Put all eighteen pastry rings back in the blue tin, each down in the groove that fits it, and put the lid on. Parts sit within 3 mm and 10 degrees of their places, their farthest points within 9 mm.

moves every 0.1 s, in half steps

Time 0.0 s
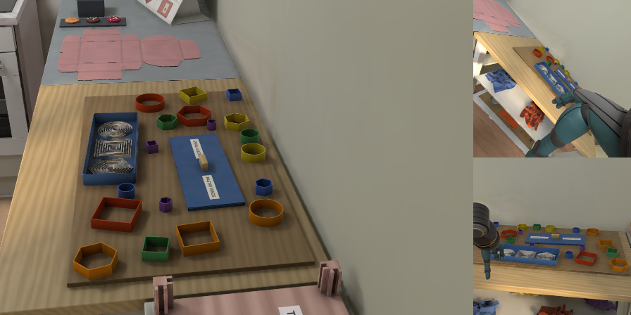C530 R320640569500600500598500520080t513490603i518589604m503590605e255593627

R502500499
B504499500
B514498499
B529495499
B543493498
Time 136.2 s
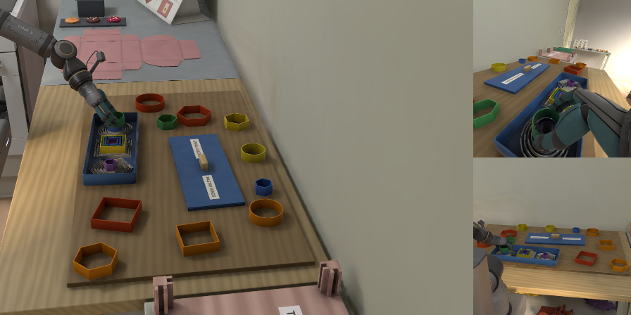C530 R426685622559580512519501402046t513509605i517568605m503568605e320617636

R501512497
R501514497
R501514497
R499514498
R499512498
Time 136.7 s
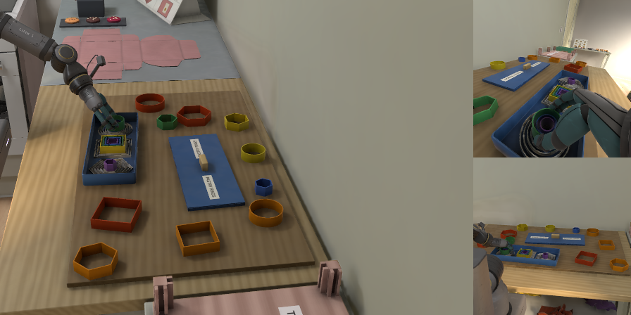C530 R426688622559580512519501402046t513509605i517568605m503568605e321619637

R499512498t499511499i501493500
R502512499
R502512499
R502510499
hold
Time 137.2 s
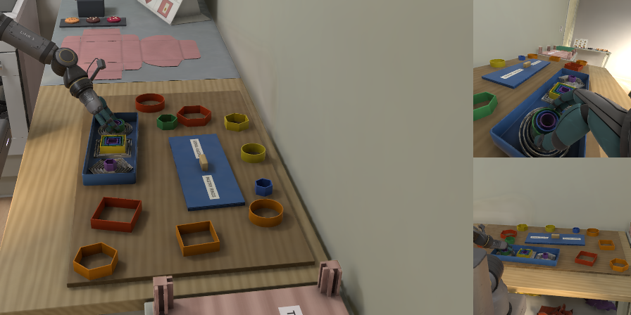C530 R426691622559580512519500402046t512509605i519568605m504568605e321620638

R501502497
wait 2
Rt500505500i500496500m500498500
R502498499t499500500i500500501m500499500
Rt500499500i500501500m500501500
R502496499t500499500i500502500m500502500
Rt500498500i500502500m500503500
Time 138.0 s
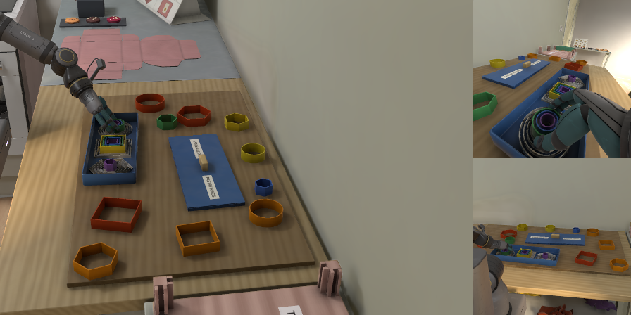C530 R426691622559580512519501402049t512508605i519570606m504570605e321620638

R501494497t500497500i500503500m500503500
R501490497t500495500i500505500m500504500
R501482497t501497500i499504499
R501468497
R501456497e493476481
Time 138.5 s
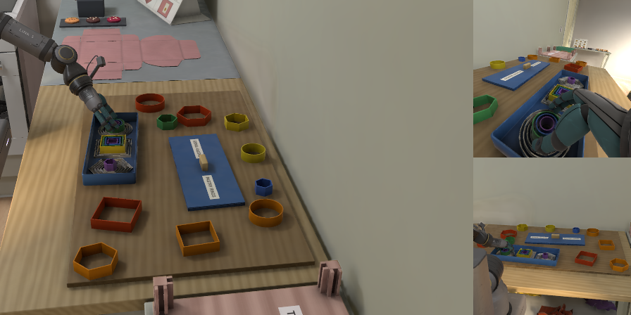C530 R426689622559580512519501402058t512504605i518574606m504574605e320619637

R502454499m500501500e493476479
R501462497e494480483
R502476499e497490491
Re499494496
hold
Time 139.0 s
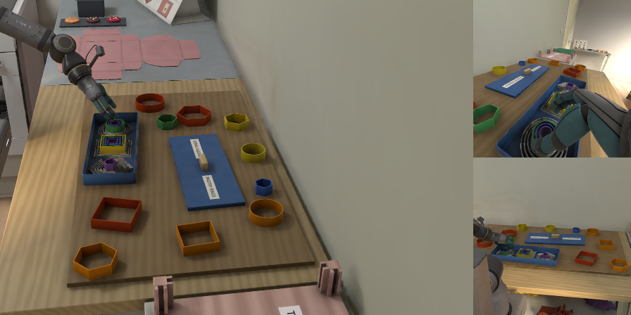C530 R426681622559580512519501402058t513504605i518575605m504575605e319615634

R501500497
hold
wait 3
Rt514506501i500508499m500503500
Rt537527495i502520495m500515500
Rt547549481i503532488m500532496
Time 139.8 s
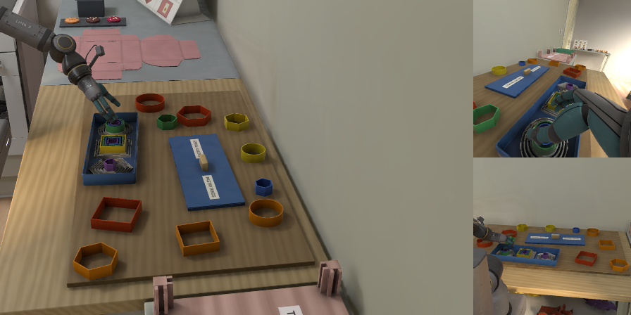C530 R426681622559580512519501402057t536515605i519587603m504583606e319615634

Rt534564466i504537478m500547483
Rt503563461i503524484m500539481
Rt489542471
Rt485521487i501506494m500509492
Rt491506497
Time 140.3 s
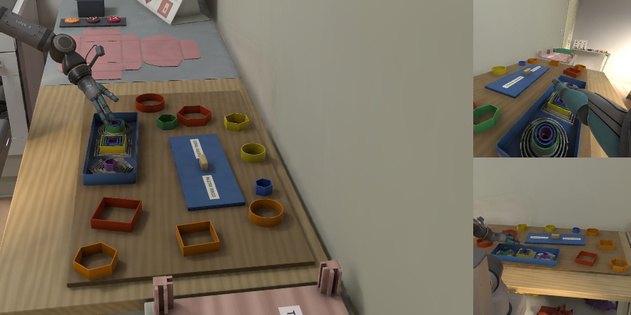C530 R426681622559580512519501402026t551585563i522618584m504629586e319615634

Rt495503499i499494506m500493506
Ri497492509m500491508
Ri497489511m500492507
Ri498481512m500492506
Ri499480512m500494504
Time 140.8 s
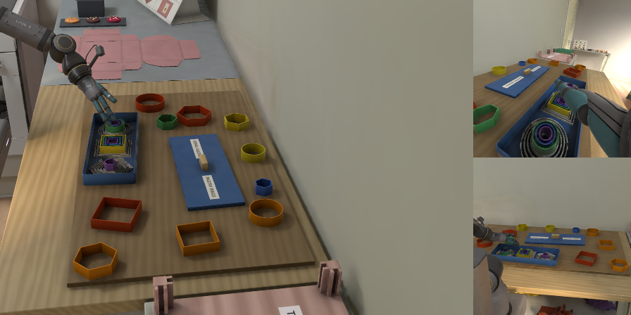C530 R426681622559580512519501402011t548587562i519603597m504618596e319615634

Ri500479510
Ri499478507
Ri499478505
Ri499478502
Ri499483500
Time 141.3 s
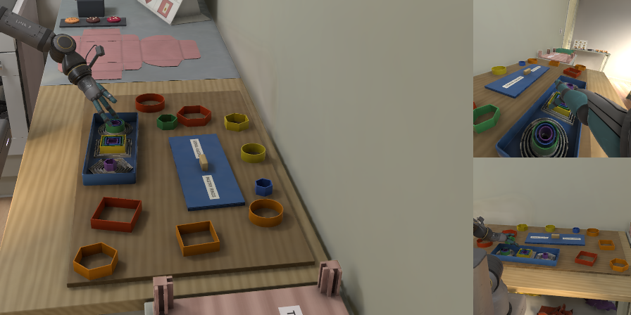C530 R426681622559580512519501402000t548587562i518570606m504615597e319615634

Ri499489499
hold
hold
R513500495i500499500
R528500490
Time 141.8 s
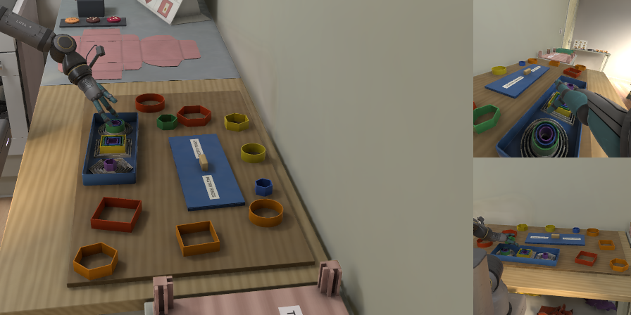C530 R427681622559580512519501402000t548587562i517562605m504615597e320615634

R555500481498500501500
R579498472
R604498463498498501500
R622496456497494499500
R632496453494490500500
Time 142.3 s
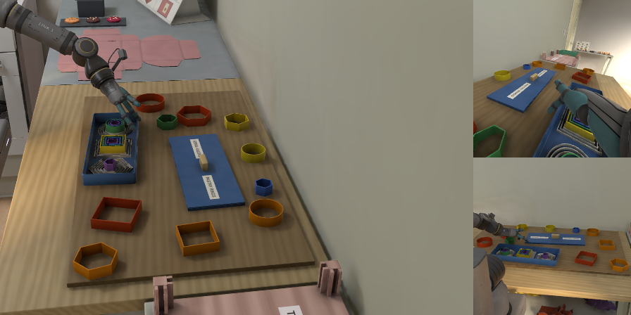C530 R445681615559580511520499402000t548587562i517562605m504615597e335616635

R638494451489484500500
R638492451483478500500
R634492452478470499500
R622494456474464499500
R609494461472460499500
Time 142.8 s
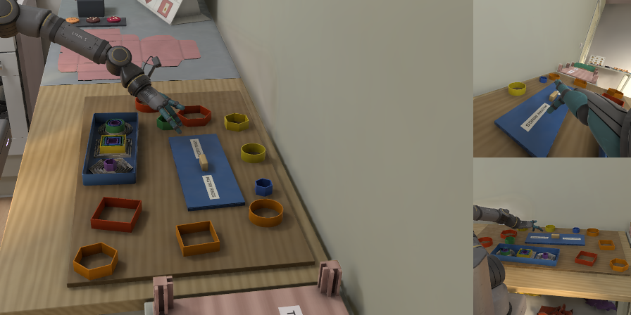C530 R472680606556582511538486408000t548587562i517562605m504615597e358621631

R594496467472460499500
R584496472472458499500
R574498476471458497500
R567498478470458498500
R560500479470458498500
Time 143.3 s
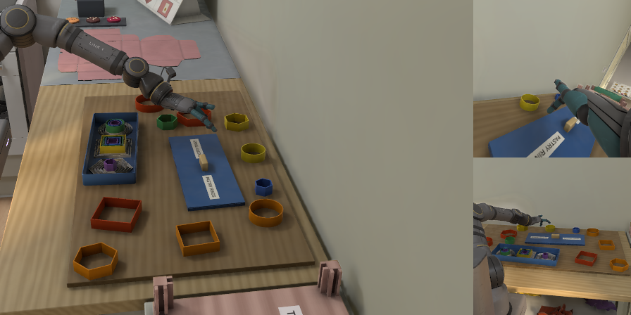C530 R488679601554584509561469428000t548587562i517562605m504615597e371624623

R557500480470460500500
R553500481470460500500
R550500484470460500500
R546502486472458499500
R543504485472458499500
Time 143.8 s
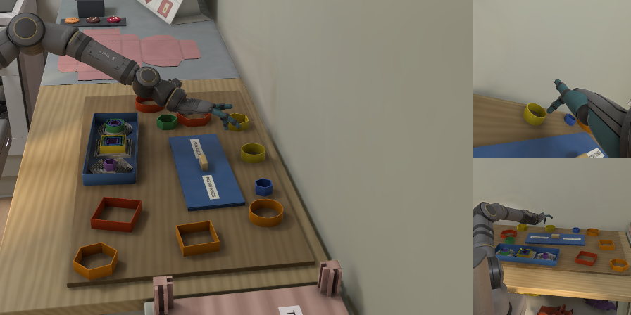C530 R499680597551586506579456456000t548587562i517562605m504615597e379626614

R541506485472460499500
R540508486472460499500
R536512487474464499500
R529512487477468500500
R522514490483476500500
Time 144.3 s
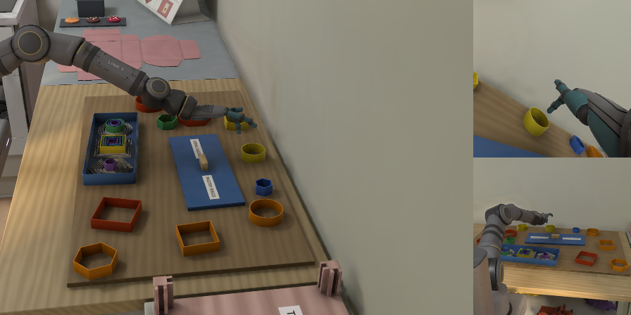C530 R506682595550587503586451487000t548587562i517562605m504615597e386628601

R514514493489482500500
hold
R504506499
hold
R500502500500500500500
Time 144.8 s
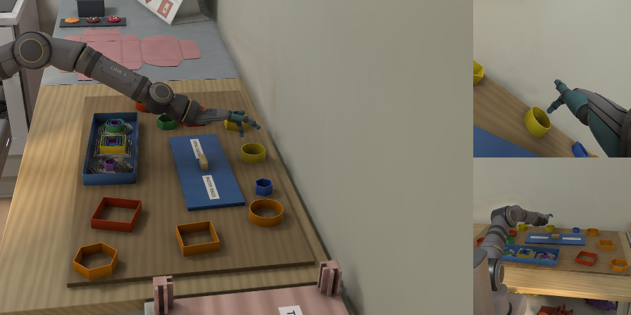C530 R508684594550587503586450494000t548587562i517562605m504615597e388630596

hold
hold
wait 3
R497498499
hold
hold
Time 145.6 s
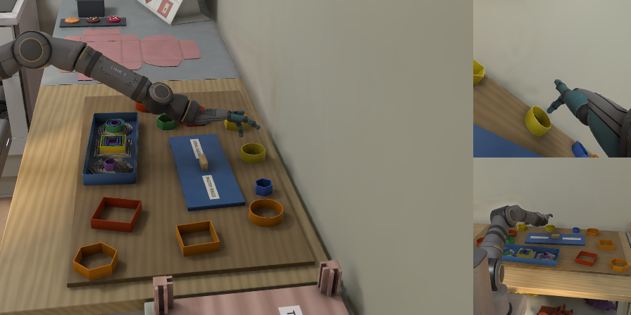C530 R507684594550587503586450494000t548587562i517562605m504615597e388630596

hold
hold
R508508499
R517518500
R528532501
R532538499
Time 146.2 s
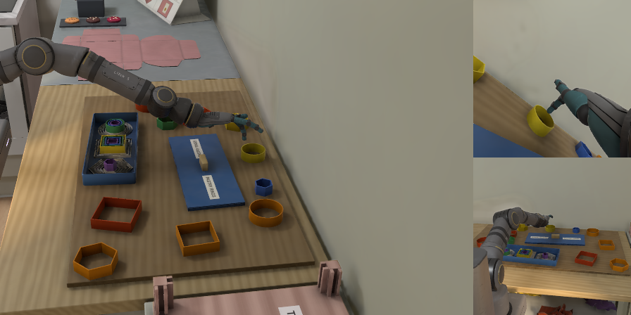C530 R510687594550587503587450494000t548587562i517562605m504615597e389633595

R523540498
R512536498
R499532503
R493526509
R480520516
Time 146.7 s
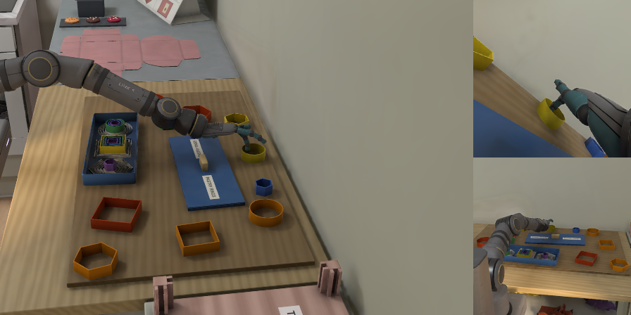C530 R512695595550587503587450494000t548587562i517562605m504615597e392641595

R470508523
R461500527e474480571
R459496529
R459496529
R461498529
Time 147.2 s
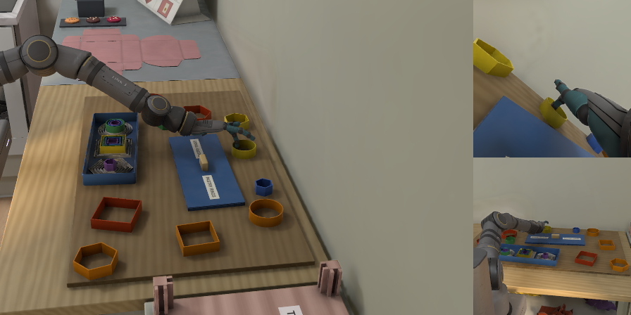C530 R504695601550586503586450494000t548587562i517562605m504615597e387638607

R464498525
R471498519
R484492510
R496484501
R503468497
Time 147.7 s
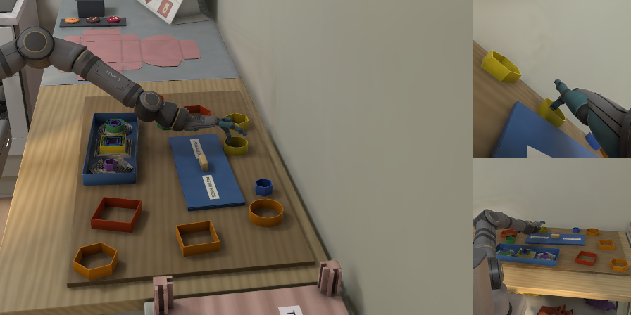C530 R500694604550586503586450494000t548587562i517562605m504615597e383635613

R503450497
R501434497
R499426498
R499432498
R500446500
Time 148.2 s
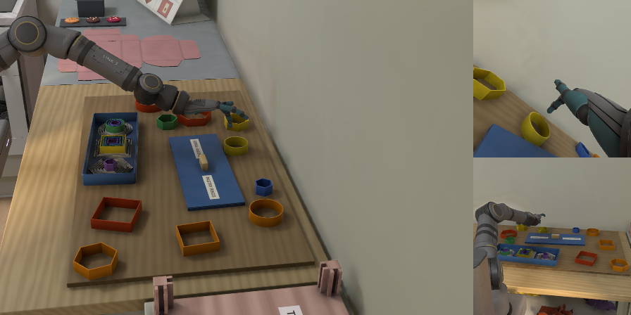C530 R500681604550586503586450494000t548587562i517562605m504615597e381626609

R500466500
hold
hold
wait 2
Rt503498501i500503500
Rt519481509i500515499m500499499
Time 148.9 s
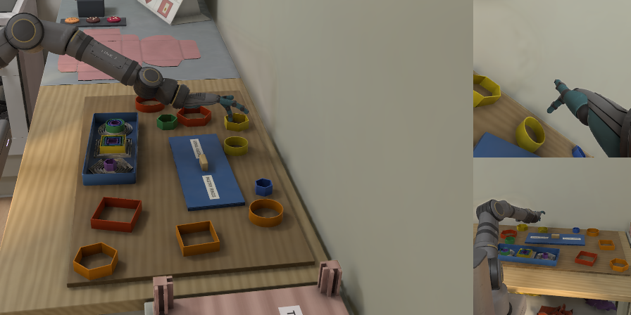C530 R500678604550587503586450494000t549586563i517563605m504615597e381623606

Rt523453523i500532494m500498498
Rt506424533i500538489m500498495
Rt469409526i500533486m500500494
Rt449420507i500521488m500500495
Rt454449495m500499497
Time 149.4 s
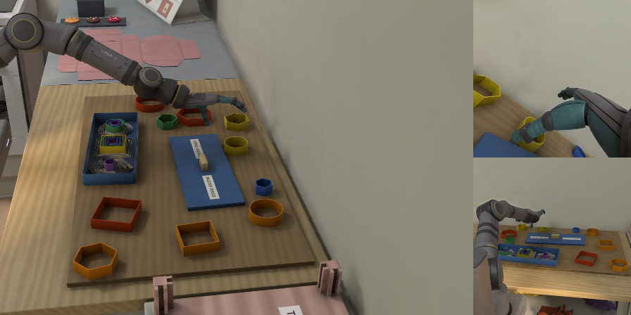C530 R500678604550586503586450494080t533484599i518608592m504612591e381623606

Rt474475489m500498499
hold
R501500496t494516510i500494505m500494505
R504500492503502501500t496516510i500488509m500488509
R506502487510506503500t497510506i500487509m500488509
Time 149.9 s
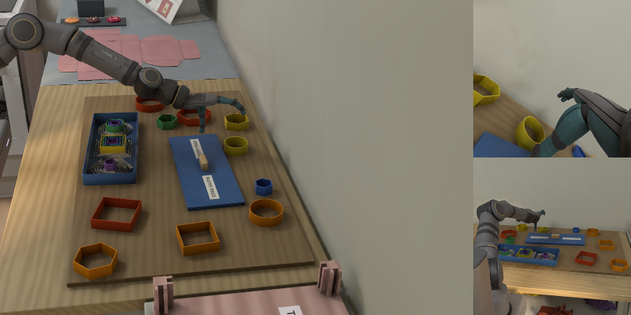C530 R500678603550587503587450493080t513483600i518603596m504604597e381623606

R507500485517510505500t499504501i500487508m500487508
R509500482524516508500t500506503i500488507m500488507
R508498480529520511500t500505503i500490506m500488505
R508498480534522511500t500501500i500490504m500488503
R508498480538522512500t500503501i500492502m500496501
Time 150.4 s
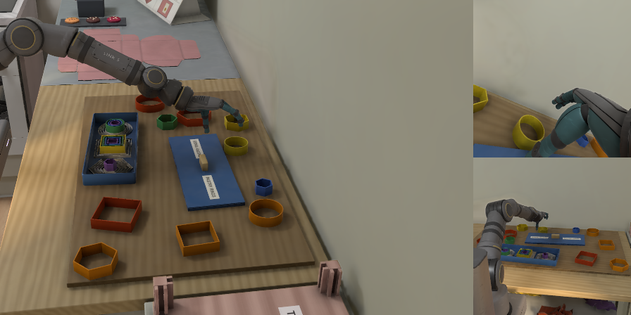C530 R502678600546588512587458476080t513488603i517588604m504588605e383622598

R507498483538522512500t500506502i500497501m500495500
R509498482538524512500t500505502i500497500
R507498483538524512500
R507502483538524512500t500502501
R505502485538524512500t500504500
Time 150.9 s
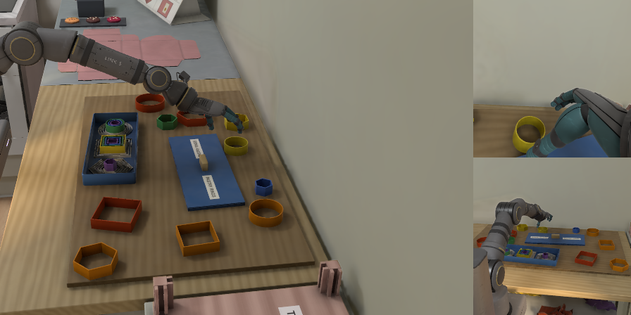C530 R503678597542586530584477450077t513493604i517582605m504583605e386623589

R505504485538524512500t500505501i500498500m500498500
R504506486536522513500t500502500i500501500m500499500
R504510488534520511500t500501500i500501500
R503512490527516510500
R504514492519512506500
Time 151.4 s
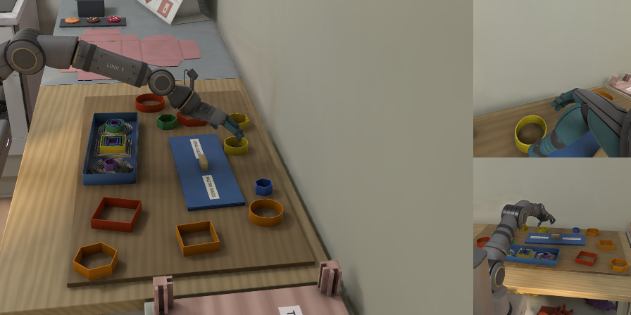C530 R504680595541580544576497435073t513496605i517582605m504582605e388626585

R502512495511508502500
hold
R499504498
hold
hold
hold
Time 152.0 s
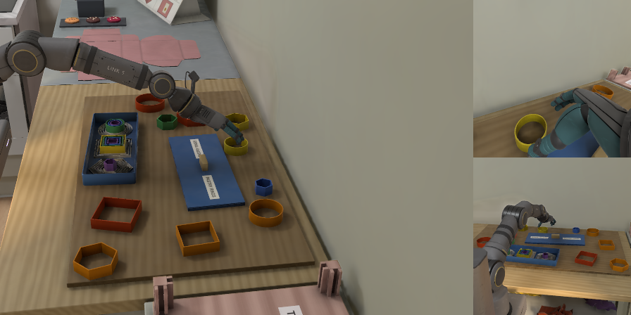C530 R504681595541579546575500433073t513497605i517582605m504582605e388627584

R504508505
R510516509
R517530517
R521538522
R521538522
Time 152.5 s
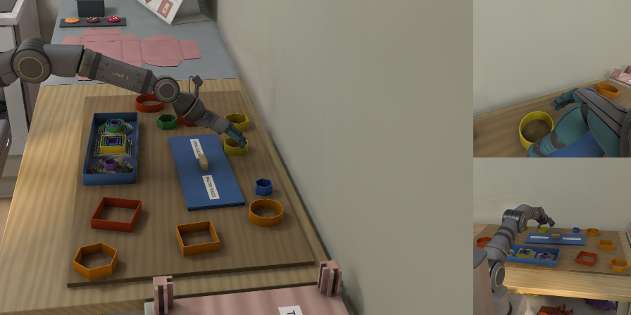C530 R507686598541579546575500433073t513497605i517582605m504582605e390632586

R517534519
R514528516
R511522513
R507514508
hold
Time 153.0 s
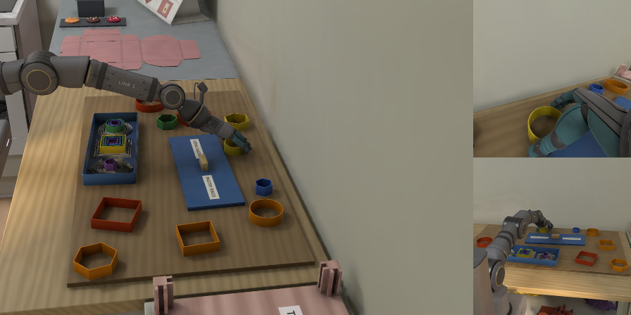C530 R510691601541579546575499433073t513497605i517582605m504582605e393641588

hold
R500500500
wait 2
Rt500504500i500495500m500494500
hold
Rt500504500i500495500
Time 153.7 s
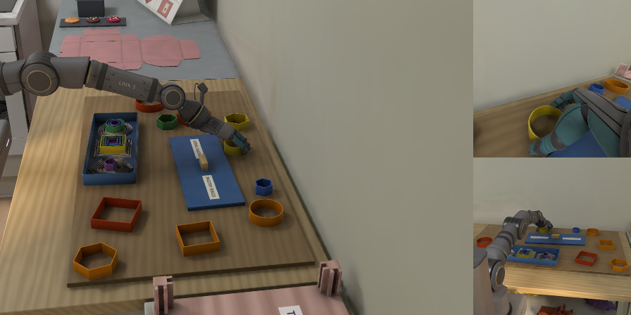C530 R510692601541579546575499433065t513500605i517578605m504577605e393641588

Rt500504499i500495500m500495500
Rt500503500i500495500m500495500
Rt500504500i500495500m500495500
Rt500503500i500499500m499500500
Rt500508500i500498500m500499500
Rt500513500i500495500m500498500
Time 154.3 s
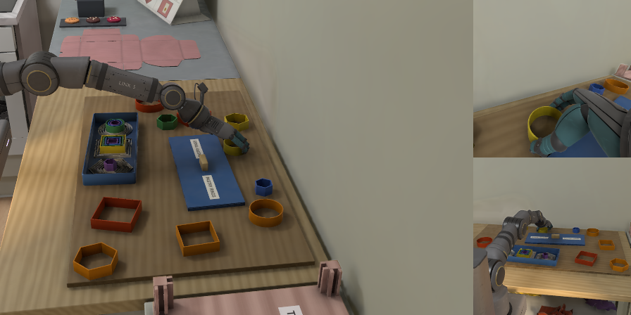C530 R510692601541579546575499433060t513502604i517575605m503575605e393641588

Rt500513500i500493500m500496500
R499492498t500513500i500491500m500494500
R499482498
R499466498
R498452501
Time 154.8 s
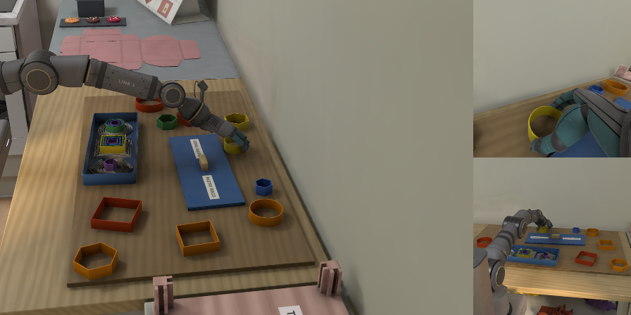C530 R510689601541579546575499433058t513503604i517574605m503574605e392640588

R481444507501502502500
R452444515500506500500e462400513
R417452523500512500500e437368533
R389462527500516500500
R372472528501520502500
